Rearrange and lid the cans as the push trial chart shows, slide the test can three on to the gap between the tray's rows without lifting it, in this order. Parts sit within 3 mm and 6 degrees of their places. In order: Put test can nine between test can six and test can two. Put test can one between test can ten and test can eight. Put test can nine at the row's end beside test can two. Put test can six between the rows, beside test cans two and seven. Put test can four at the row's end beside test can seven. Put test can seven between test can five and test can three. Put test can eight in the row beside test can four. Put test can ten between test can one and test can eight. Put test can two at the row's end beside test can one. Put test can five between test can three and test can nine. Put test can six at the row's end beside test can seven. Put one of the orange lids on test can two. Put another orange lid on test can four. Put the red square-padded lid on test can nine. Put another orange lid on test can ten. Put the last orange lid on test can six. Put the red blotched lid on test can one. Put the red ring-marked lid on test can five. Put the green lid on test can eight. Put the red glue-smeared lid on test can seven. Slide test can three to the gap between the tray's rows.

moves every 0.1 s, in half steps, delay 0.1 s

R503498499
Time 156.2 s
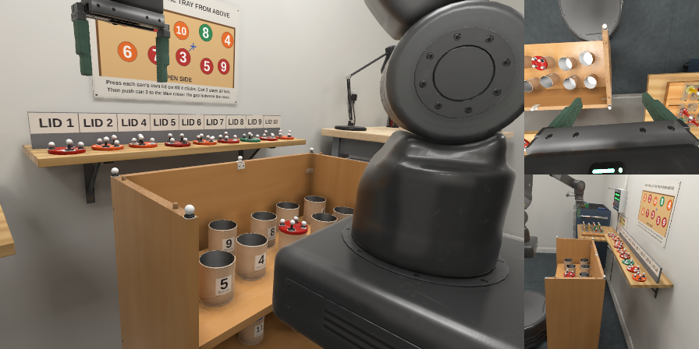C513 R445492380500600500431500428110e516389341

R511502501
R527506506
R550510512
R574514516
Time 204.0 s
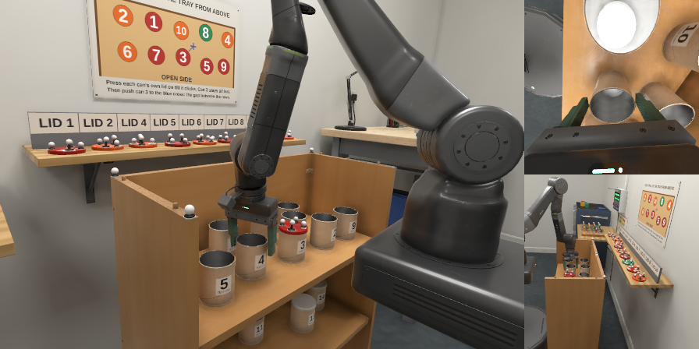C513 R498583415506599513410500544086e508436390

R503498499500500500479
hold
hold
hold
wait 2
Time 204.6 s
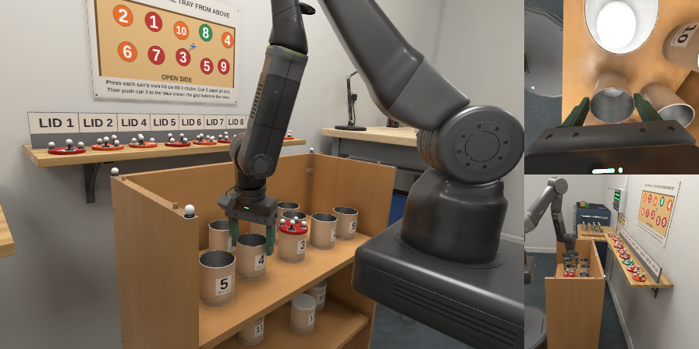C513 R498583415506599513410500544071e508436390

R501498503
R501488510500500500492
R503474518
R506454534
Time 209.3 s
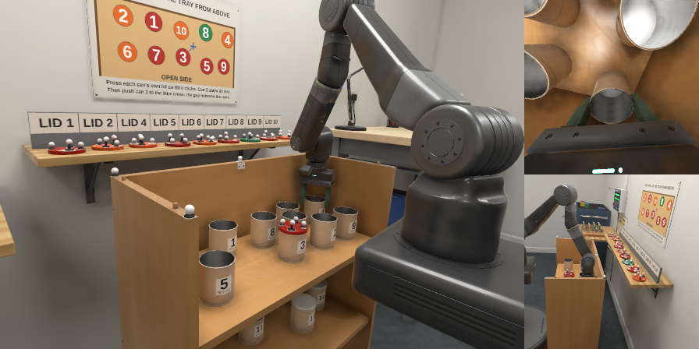C513 R549583501506599512410500544076e548443451

hold
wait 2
R499486497
R499470495500494500500
R497460489500484500500
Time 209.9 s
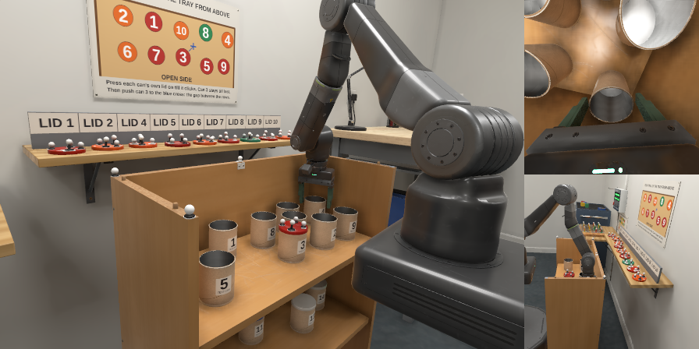C513 R549581501506599512410500543086e548442450

R495458485498472499500
R494460483496466500500
R493462480496466500500
R494464478496466500500
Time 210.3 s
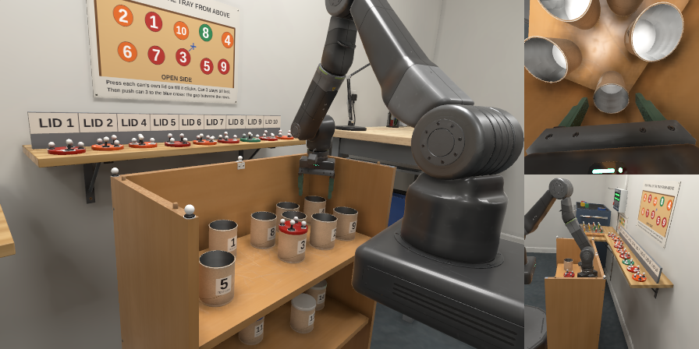C513 R548573498504599511403501524086e550436445

R491466476496464500500
R487470474494464499500
R485474470497464498500
R479480469497466498500
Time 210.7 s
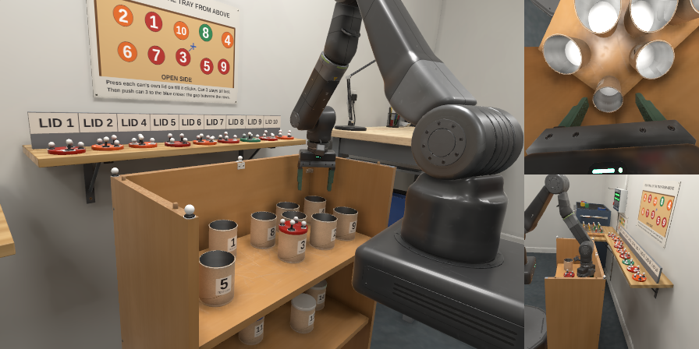C513 R546566493502600508400502498086e552430439

R475488467496466500500
R471496470496464500500
R471504470496464500500
R469508473496466500500
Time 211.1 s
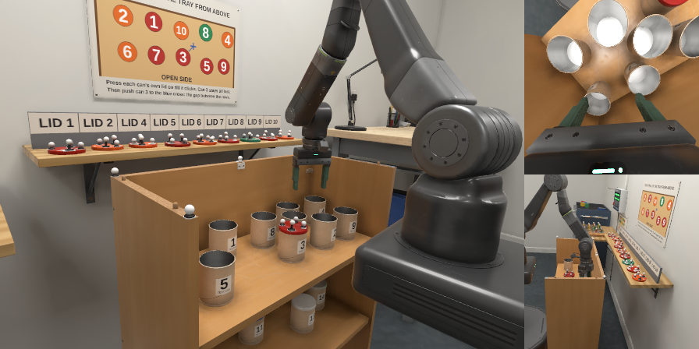C513 R540564487500600506404502471086e550428434

R467510477496466500500
R465508480496464500500
R464510482496464500500
R464510486496466500500
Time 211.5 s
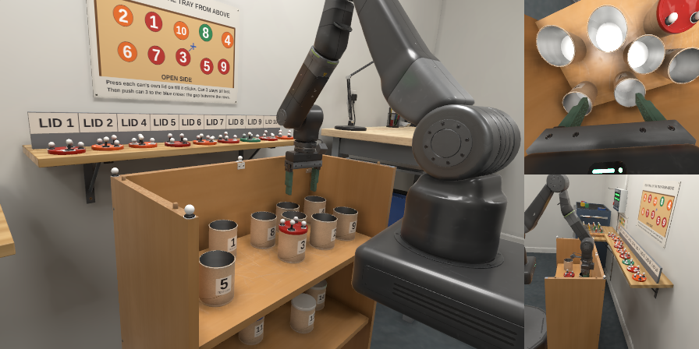C513 R533566482500600503415501448086e545429433

R463512488496468500500
R464512491498476499500
R470510492498488499500
R484504495500496500500
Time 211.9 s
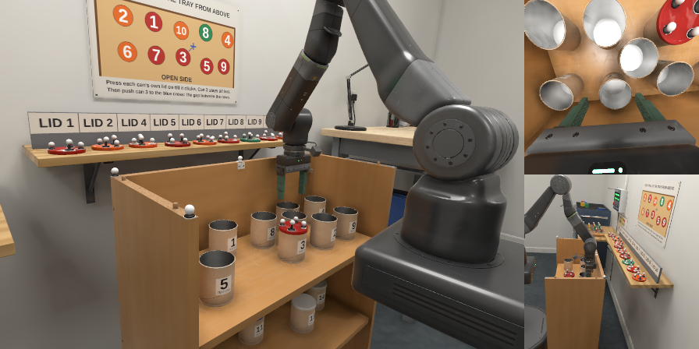C513 R525569480500600500427501431086e540431433

R497500498
hold
hold
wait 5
R500520500
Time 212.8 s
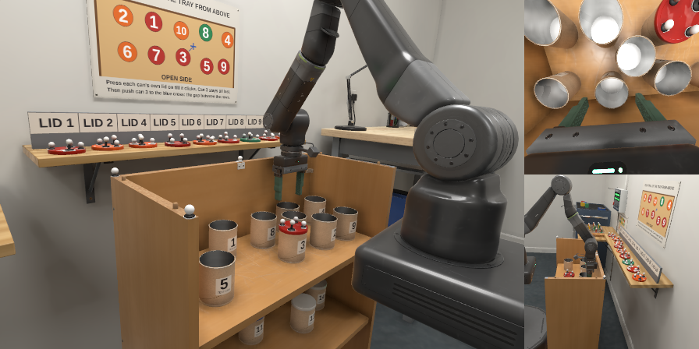C513 R524570480500600500428500431086e539432433

R500540500
R500550500
R501548498499500502500
R501538498
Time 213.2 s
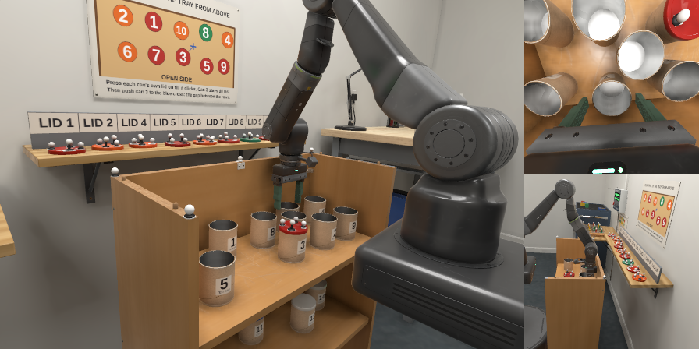C513 R524578480500600500428500431086e536437437

R501524498
R500510500
hold
hold
